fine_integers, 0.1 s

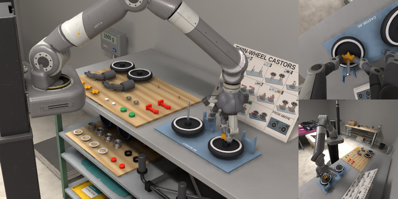R 632 -285 97, 0 1 -100, 18 98 1, 27, tips 0 -27 176, 30 110 168, 0 23 178, -30 110 168. Base. Camera -78 -1481 907, 29 85 -44, 95 -32 0
63158,-28479,9680,-2803,-31278,-93,2681,0,-2681,17578,3034,10989,16849,0,2331,17826,-3034,10978,16819,0,0,0

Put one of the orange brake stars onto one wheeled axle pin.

63170,-28487,8265,-2787,-31320,-73,1149,0,-2301,17485,3034,10895,16857,0,1822,17630,-3034,10929,16862,-2,0,2
